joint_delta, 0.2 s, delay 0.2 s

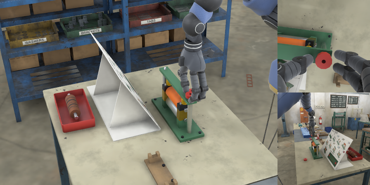R joints 133 25 -116 114 -68 32 92, 661 -59 190, 1 0 -100, 10 100 0, 42, tips 0 -34 176, 15 31 178, -15 31 178. Torso joints 517. Base. Camera 1438 1013 1034, -39 -75 -54, -87 48 -3

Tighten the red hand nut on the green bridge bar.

R514492479499520510078499t500501500i500500500m500500500
